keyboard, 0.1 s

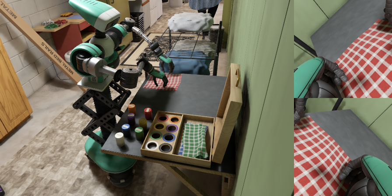R 33 806 1398, 4 100 4, 100 -4 -3, 34, tips 15 23 124, 21 71 125, 4 72 125, -13 72 122, -28 73 109. L 92 807 1592, 2 100 -5, -87 4 50, 34, tips 15 -22 124, 21 -71 126, 4 -71 125, -13 -72 122, -28 -74 109. Base. Camera 837, -4 55 84, 100 8 0

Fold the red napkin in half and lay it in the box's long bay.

R> f3 L> f4 x1
